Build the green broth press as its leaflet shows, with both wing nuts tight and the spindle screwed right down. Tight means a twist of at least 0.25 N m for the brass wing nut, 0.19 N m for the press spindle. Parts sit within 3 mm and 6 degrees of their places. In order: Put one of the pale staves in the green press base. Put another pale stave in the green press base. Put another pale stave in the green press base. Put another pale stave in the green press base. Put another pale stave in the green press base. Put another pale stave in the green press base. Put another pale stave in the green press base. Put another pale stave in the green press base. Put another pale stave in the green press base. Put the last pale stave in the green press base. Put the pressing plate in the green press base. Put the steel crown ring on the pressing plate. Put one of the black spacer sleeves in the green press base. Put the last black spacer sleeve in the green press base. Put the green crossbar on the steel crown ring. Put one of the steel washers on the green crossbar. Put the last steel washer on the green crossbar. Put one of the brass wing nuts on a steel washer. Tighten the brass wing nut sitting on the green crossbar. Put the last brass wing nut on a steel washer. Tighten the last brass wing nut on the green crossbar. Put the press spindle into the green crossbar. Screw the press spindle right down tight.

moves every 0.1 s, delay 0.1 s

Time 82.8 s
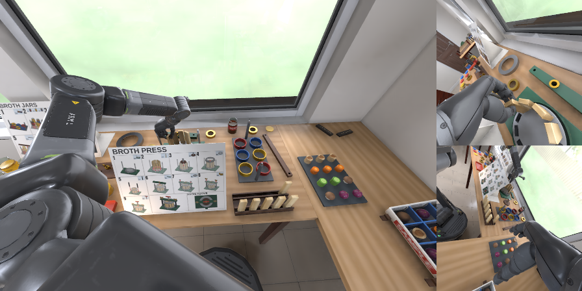C548 R640575288500600500420500560096t515488623i521606624m504606625r487607622l472604602e629526207 L437639391500600500597500477008t514465624i523443625m506442625r490457556l478458551e415552335 E527548

L499504499
L499503499
hold
L499500499
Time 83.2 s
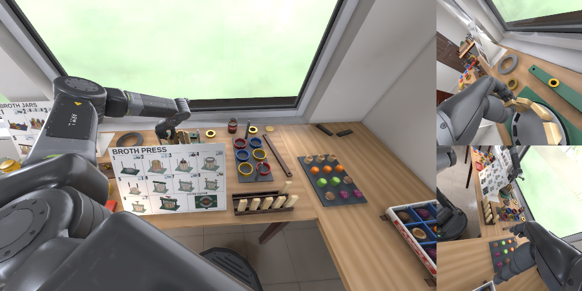C548 R640575288500600500420500560096t515488623i521606624m504606625r487607622l472604602e629527207 L437640391500600500597500477007t514465624i523443625m506442625r490457556l478458551e415553335 E527548

hold
L499500499
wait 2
Lt501494498i499503499m500503499
Lt500499500i500500501m500501500
Lt500501500i500499500m500499500
Lt500501500i500499500m500498500
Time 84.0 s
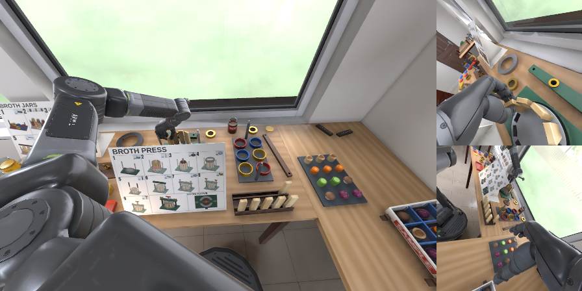C548 R640575288500600500420500560096t515488623i521606624m504606625r487607622l472604602e629527207 L437640391500600500597500477009t514466624i523442626m506442625r490457556l478458551e415553335 E527548

Lt500502500i500498500m500497500
Lt500502500i500497500m500497500
Lt500505500i500494500m500495500r500501502l501502502
Lt501503500r500502506l500501503
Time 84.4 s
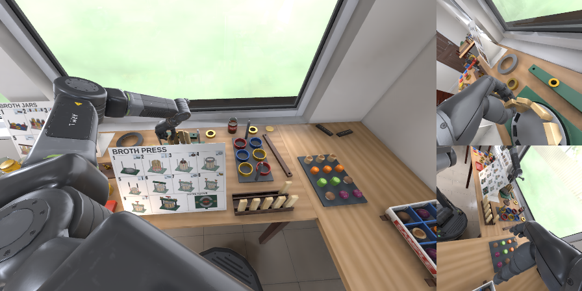C548 R640575288500600500420500560096t515488623i521606624m504606625r487607622l472604602e629526207 L437641391500600500597500477015t514469624i523440625m506438625r490457556l478458551e415553335 E527548

Lt501502500r500501505l501502506
Lr500501503l500501504
L499495499r500500503
L499488499r500500503l500500502
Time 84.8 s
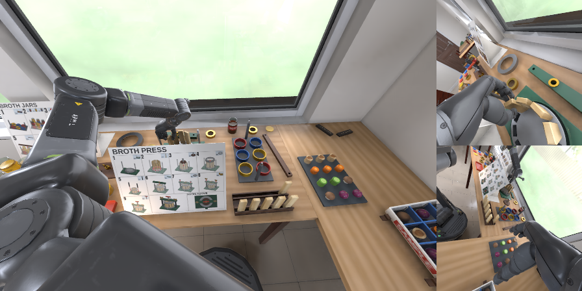C548 R640575288500600500420500560096t515488623i521606624m504606625r487607622l472604602e629526207 L437640391500600500597500477021t515471624i523435626m506435625r490459562l478460556e415553335 E527548

L499475499r500500504
Re500500500 L500460499r500500505e491482495
L505451498500501500500l500500501
L514452495500503500500r500500501
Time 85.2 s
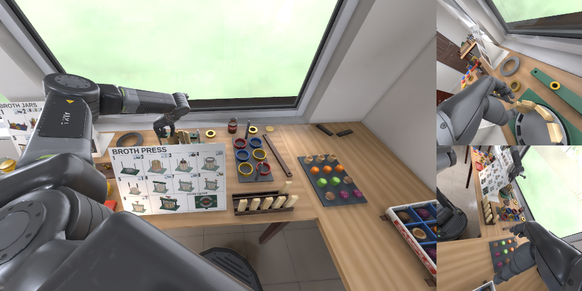C548 R640575288500600500420500560096t515488623i521606624m504606625r487607622l472604602e630526207 L437629391500600501597500477021t515471624i523435626m506435625r490460567l478460558e412547333 E527548

L527461491500507500500t500501500i500498500m501499500r500500499
L542472487500511500500
L555481483500514500500m500499500r500500499l501501501e520488509
L562488480499515500500t500501500e530488513
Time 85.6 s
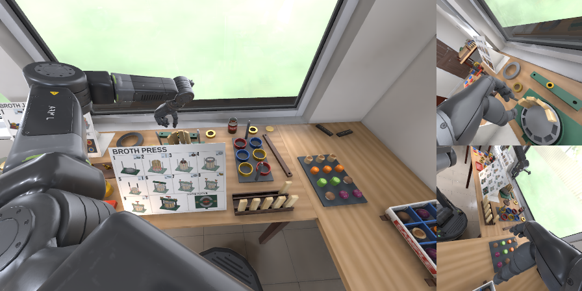C548 R640575288500600500420500560096t515488623i521606624m504606625r487607622l472604602e630527207 L450615387500600501594500467023t515472624i523434626m507434625r490459567l478460559e415543334 E527548

L565490479499516500500
L566491479500516500500
L566492478500516500500
L566492478500516500500e545493511
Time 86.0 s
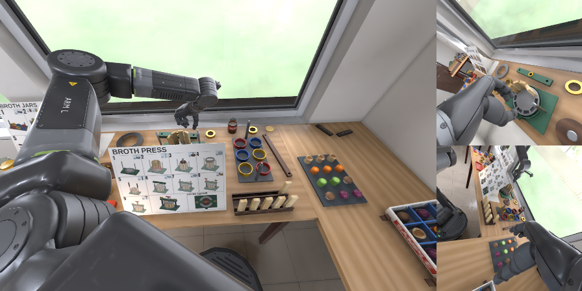C548 R640575288500600500420500560096t515488623i521606624m504606625r487607622l472604602e629527207 L475612380500600501585501447024t515473624i523433626m506434625r490460567l479461560e429540339 E527548

L566493478500517499500e548493509
L565494477500517499500e547494506
L563498475500516499500e548499504
L562502473500516500500e549502502
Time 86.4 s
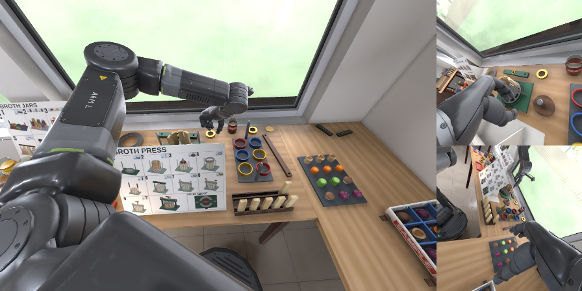C548 R640575288500600500420500560096t515488623i521606624m504606625r487607622l472604602e629527207 L501610371500600501571501429024t515473624i523433626m506434625r490460567l479461560e448537342 E527548

L561507471500516500500e550503499
L560511469499517499500e552505496
L558515468499517499500
L557517466500517499500
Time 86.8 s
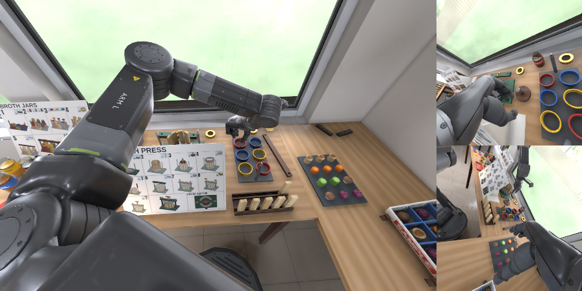C548 R640575288500600500420500560096t515488623i521606624m504606625r487607622l472604602e629526207 L526613360500600500553500415024t515473624i523433626m506434625r490460567l479461560e468539341 E527548

L555521465500516499500
L553524464500516499500e548516485
L551527464500516500500
L550529462500517500500
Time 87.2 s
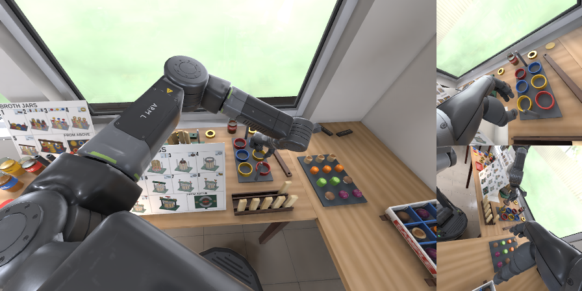C548 R640575288500600500420500560096t515488623i521606624m504606625r487607622l472604602e629526207 L548622346500600500533500406024t515473624i523433626m506434625r490460567l479461560e487546336 E527548

L545529464500516499500e535535481
L540526468500514499500e527544482
L530520475500510499500e517542485
L519513484500507499500e511533488
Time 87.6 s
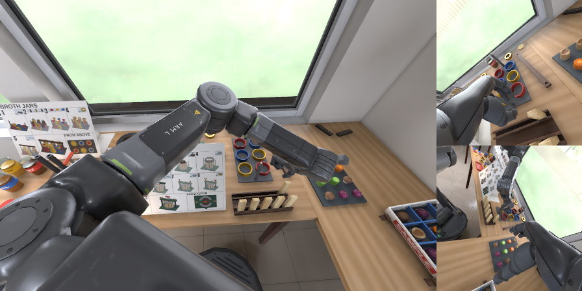C548 R640575288500600500420500560096t515488623i521606624m504606625r487607622l472604602e628527208 L566633333499600500514500401024t515473624i523433626m506434625r490460567l479461560e498561329 E527548

L510507491501504499500e504519493
Le503510496
hold
hold
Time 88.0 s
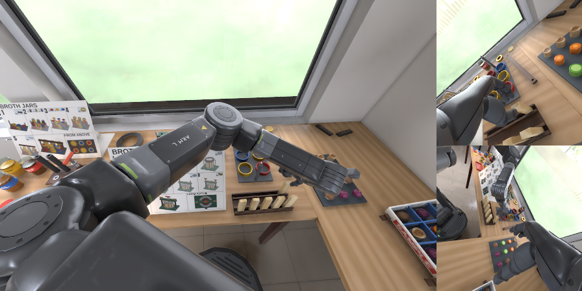C548 R640575288500600500420500560096t515488623i521606624m504606625r487607622l472604602e629526207 L570636329500600500509500400024t515473624i523433626m506434625r490460567l479461560e499566327 E527548

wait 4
L498499500
hold
hold
hold
L499503499499500500500
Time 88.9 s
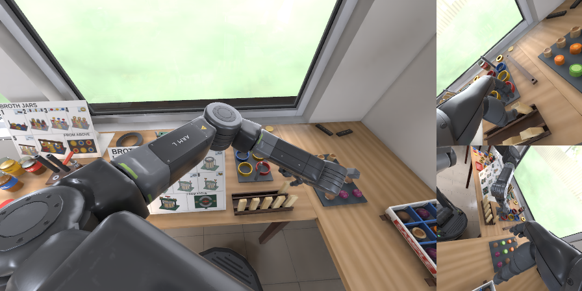C548 R640574288500600500420500560096t515488623i521606624m504606625r487607622l472604602e629526207 L570636330500600500509501400024t515473624i523433626m506434625r490460567l479461560e499566327 E527548

L499507499e500512497
L498513499e498520496
L498515499e497524495
L498514499e498520495
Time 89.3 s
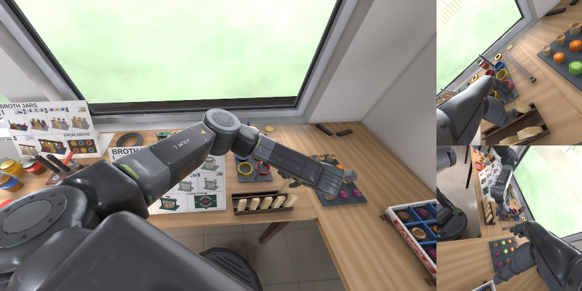C548 R640575288500600500420500560096t515488623i521606624m504606625r487607622l472604602e629526208 L570641329500600499509499400024t515473624i523433626m506434625r490460567l479461560e498572326 E527548

L499509499t500497500i500503500m500502500e498513496
L499504499t500495500i500506500m500505500e499508497
hold
Lt500496500i500506500m500505500
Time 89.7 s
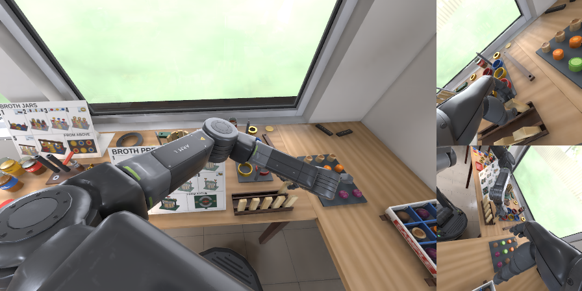C548 R640575288500600500420500560096t515488623i521606624m504606625r487607622l472604602e629526207 L570643329500600499509499400016t515469624i523438626m506438625r490460567l479461560e497577325 E527548

Lt500496500i500506500m500505500
Lt500496500i500506500m500505500
Lt500501500m500505500
Lt500497499i500503499m500501499
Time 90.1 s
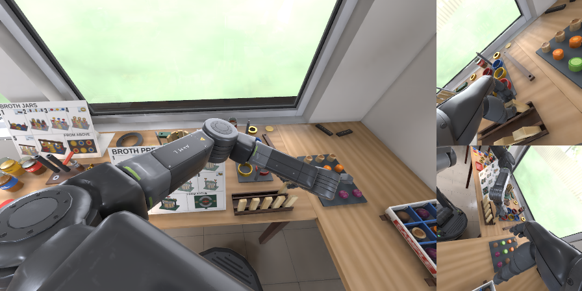C548 R640575288500600500420500560096t515488623i521606624m504606625r487607622l472604602e629526207 L570643329500600500509500400010t515468625i524443626m506443626r490460567l479461560e497576325 E527548

Lt501490497i499504498m500502498r500500498l500499498
Lt502484495i499506497m500504497r500500497l501500497
L499498500t502484495r500500497l501500497
L499494500i499508497m500506497r500500497l501500497
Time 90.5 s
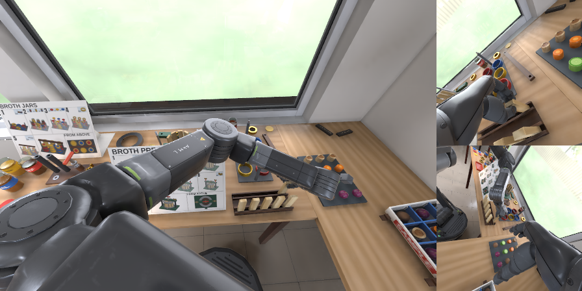C548 R640575288500600500420500560096t515488623i521606624m504606625r487607622l472604602e629526207 L570643329500600500509500400008t515466624i524443625m506443625r490460564l479461557e497576325 E527548

L498488500r500500497e498501501
L498479500r500500497l500500498e497501502
L496470501500499500500r500500497l500500498
L486459508500492500500
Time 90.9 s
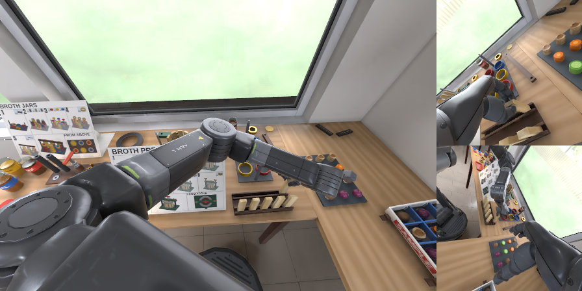C548 R640574288500600500420500560096t515488623i521606624m504606625r487607622l472604602e629526207 L569636329500600500509500400007t515465624i525444625m507443625r490460560l479461554e496576326 E527548

L474450515500485500500r500499497l500499498e489471516
L464445520500480500500e483454521
L460443523500478500500e483439520
L457442524500476500500r499499498l500499499e479433517
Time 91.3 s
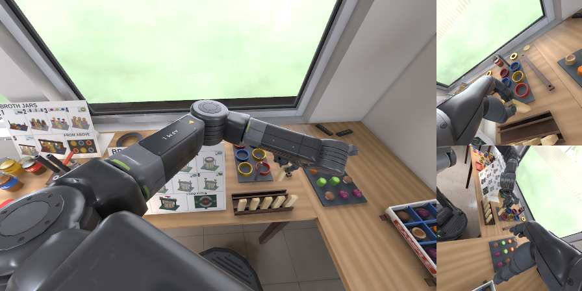C548 R640575288500600500420500560096t515488623i521606624m504606625r487607622l472604602e629526207 L558616337500600500532500405007t515465624i525444625m507443625r491459558l479460552e490560334 E527548

L457443524499476500500e479431510
L454449524499476501500e474433505
L450456525500476501500e471437501
L444469525500476501500r500498499l500499500e467442497
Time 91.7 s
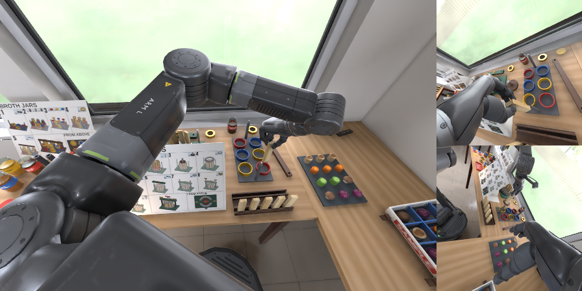C548 R640575288500600500420500560096t515488623i521606624m504606625r487607622l472604602e629526207 L540597346500600500560500420007t515465624i525444625m507443625r490458556l478459551e479534337 E527548

L439477526499475501500e464447494
L433486527499475500500e459462496
L431492528499475500500e453482502
L430497528500476500500e451496505
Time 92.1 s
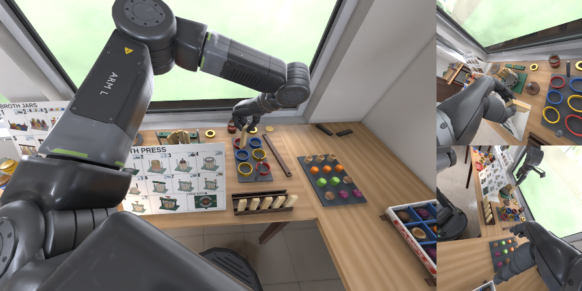C548 R640575288500600500420500560096t515488623i521606624m504606625r487607622l472604602e629526207 L516590356501600500583499444007t515465624i525444625m507443625r490457556l478458551e462519336 E527548

L429497528500476501500e450502504
L430498527500476501500e452504501
L430497527500476501500e453506499
L431496526500477501500e455507497
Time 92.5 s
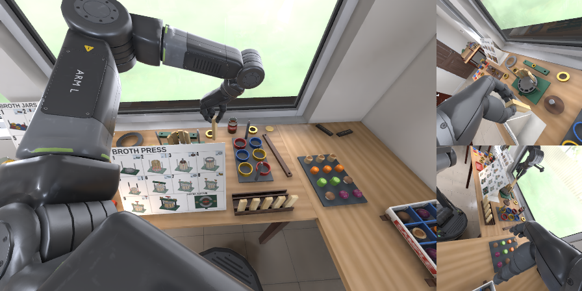C548 R640575288500600500420500560096t515488623i521606624m504606625r487607622l472604602e629527207 L489590367501600500597499474007t515465624i525444625m507443625r490457556l478458551e443520336 E527548

L430497526500476501500e457508495
L431501525500476500500e461509494
L431505524500476500500t503486495e465511494
L432513520500477501500e466520495
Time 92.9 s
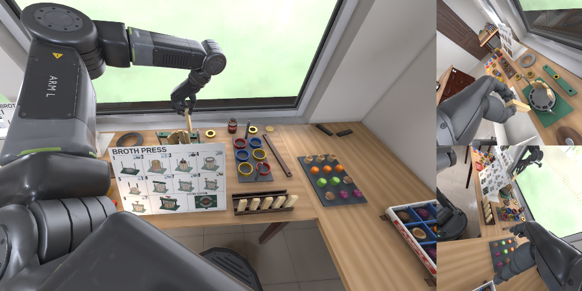C548 R640575288500600500420500560096t515488623i521606624m504606625r487607622l472604602e629527207 L462590377501600499600499506007t515465624i525444625m507443625r490457556l478458551e427524334 E527548

L434522515500477501500e469523495
L445531509500481501500e478521497
L457537506501485501500
L475542503501491501500
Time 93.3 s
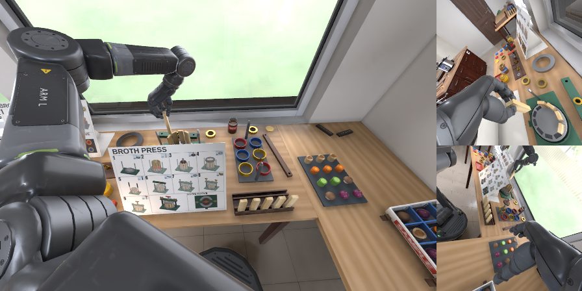C548 R640574288500600500420500560096t515488623i521606624m504606625r487607622l472604602e630527207 L440601382500600499594500533007t516465624i525444625m507443625r490457556l478458551e417532333 E527548

L488546501
L497548500500499500500
L499548499e504527506
L500545499e505525505
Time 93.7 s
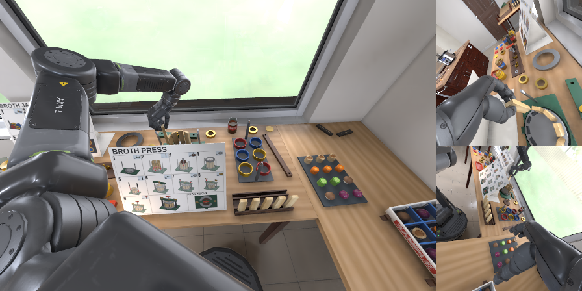C548 R640575288500600500420500560096t515488623i521606624m504606625r487607622l472604602e629526207 L437620383500600499593501536007t516465624i525444625m507443625r490457556l478458551e418542336 E527548

L499539498e504523504
L500527499e503517503
L500517499e501513500
L500507499
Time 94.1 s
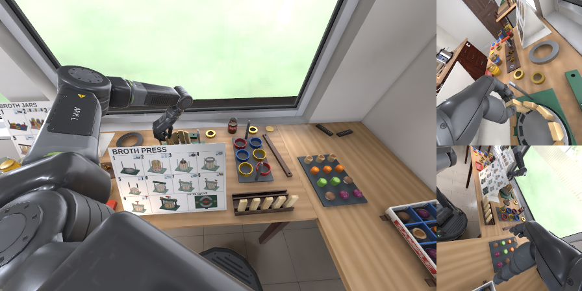C548 R640575288500600500420500560096t515488623i521606624m504606625r487607622l472604602e629527207 L437633383500600499593501536007t516465624i525444625m507443625r490457556l478458551e420549337 E527548

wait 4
L500499499
hold
hold
L500500499501499500500
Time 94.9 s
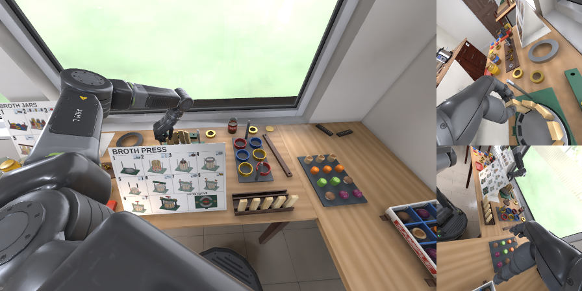C548 R640575288500600500420500560096t515488623i521606624m504606625r487607622l472604602e629527207 L437634382500600499593500536007t516465624i525444625m507443625r490457556l478458551e420550337 E527548

L500500499501498499500
L500502498500498499500
L499503497500497499500
L499505498
